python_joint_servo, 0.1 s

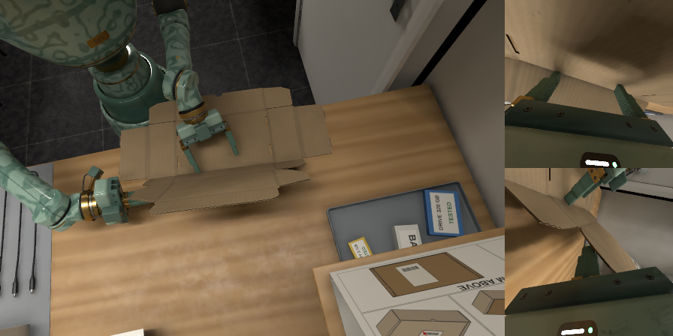R joints 34 26 -32 70 126 -55 -3, 577 -110 896, 42 88 -23, -27 36 89, 0. L joints 21 -3 -25 87 12 -70 35, 559 56 819, 66 -15 -73, 22 98 0, 101. Torso joints 356. Base. Camera 879 -12 1578, -30 16 -94, 61 79 -6
right.servo_j([0.592, 0.450, -0.559, 1.228, 2.198, -0.956, -0.050])
right.gripper.move(0.000)
left.servo_j([0.362, -0.055, -0.445, 1.518, 0.217, -1.230, 0.607])
left.gripper.move(0.101)
torso.move(0.356)
base.move(0.000, 0.000, 0.000)

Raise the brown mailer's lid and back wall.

right.servo_j([0.668, 0.405, -0.535, 1.067, 2.257, -1.021, -0.064])
left.servo_j([0.391, -0.092, -0.445, 1.452, 0.182, -1.252, 0.660])
